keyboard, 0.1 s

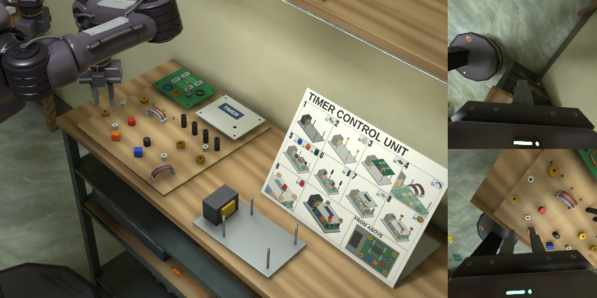R -329 1190 1541, 0 100 0, 100 0 2, 30. L -545 1171 1758, 0 100 -1, 34 1 94, 0. Base. Camera 1307, 0 66 75, 100 0 0

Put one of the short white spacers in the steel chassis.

B 6 -1 -0.2
